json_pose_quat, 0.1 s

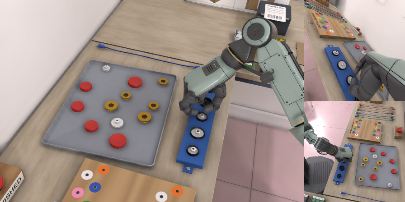R 359 -276 29, 0 0 -100, 99 17 0, 4, tips 22 39 129, 24 72 131, 9 52 83, -13 50 74. Camera 563 356 681, -8 -72 -69, -100 6 5
{"arm": {"position": [0.359, -0.276, 0.029], "rotation": [0.001, -0.645, -0.764, 0.000], "gripper": 0.004, "thumb": [0.022, 0.039, 0.129], "index": [0.024, 0.072, 0.131], "middle": [0.009, 0.052, 0.083], "ring": [-0.013, 0.050, 0.074]}}

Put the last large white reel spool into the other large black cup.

{"arm": {"position": [0.386, -0.274, 0.034], "rotation": [0.001, -0.649, -0.761, 0.000], "gripper": 0.006, "thumb": [0.022, 0.038, 0.129], "index": [0.024, 0.074, 0.131], "middle": [0.008, 0.052, 0.089], "ring": [-0.013, 0.049, 0.079]}}
